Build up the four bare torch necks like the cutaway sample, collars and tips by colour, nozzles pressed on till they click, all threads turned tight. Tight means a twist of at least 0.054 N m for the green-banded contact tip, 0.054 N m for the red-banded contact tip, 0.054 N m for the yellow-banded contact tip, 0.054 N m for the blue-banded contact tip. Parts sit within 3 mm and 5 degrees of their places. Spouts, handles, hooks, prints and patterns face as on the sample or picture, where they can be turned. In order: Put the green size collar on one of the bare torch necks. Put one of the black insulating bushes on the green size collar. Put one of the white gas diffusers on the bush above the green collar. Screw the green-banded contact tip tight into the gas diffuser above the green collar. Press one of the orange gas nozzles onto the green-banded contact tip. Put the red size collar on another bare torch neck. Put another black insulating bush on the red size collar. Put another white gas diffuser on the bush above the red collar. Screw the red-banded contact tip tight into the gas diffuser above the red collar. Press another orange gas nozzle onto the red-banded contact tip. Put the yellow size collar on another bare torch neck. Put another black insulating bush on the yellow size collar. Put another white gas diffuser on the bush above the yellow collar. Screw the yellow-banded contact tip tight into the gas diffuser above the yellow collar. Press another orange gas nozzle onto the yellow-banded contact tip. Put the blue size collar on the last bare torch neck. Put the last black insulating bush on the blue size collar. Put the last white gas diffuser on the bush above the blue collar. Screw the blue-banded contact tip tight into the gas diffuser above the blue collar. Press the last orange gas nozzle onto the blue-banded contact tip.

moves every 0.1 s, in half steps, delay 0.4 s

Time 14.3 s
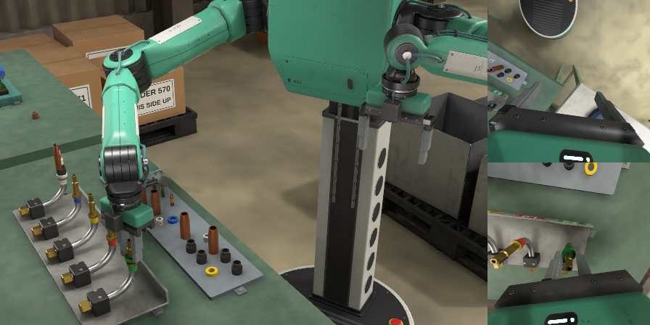C528 R436702510499600499577500437026e426632603 L568646519500600501585501447110e660608512

hold
hold
R498500502500500500500
hold
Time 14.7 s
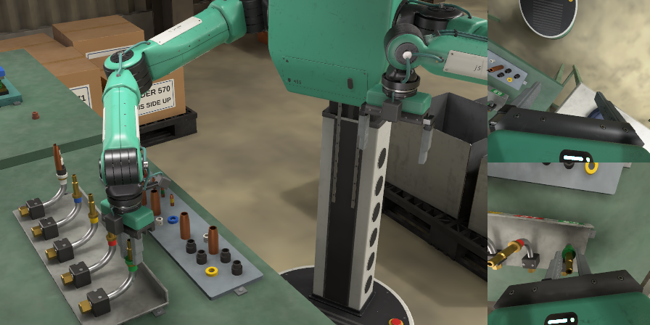C528 R436703510499600499577500437026e427633603 L568646519500600501585501447110e660608512

hold
hold
R498498502
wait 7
R500498502500500500510
R500498502500500500509
R501498504
R501492504
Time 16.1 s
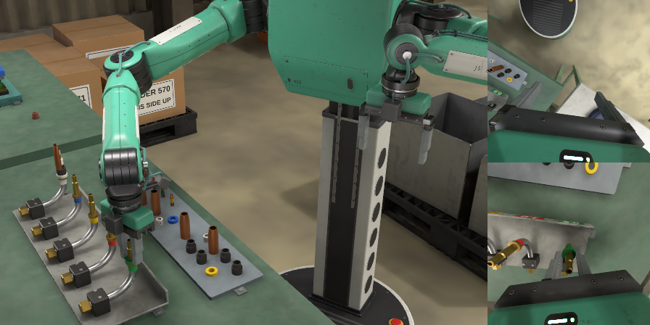C528 R436703510499600499577500437026e427633603 L568646519500600501585501447110e660608512

R501484504
R501462504
R503438506
R514424508
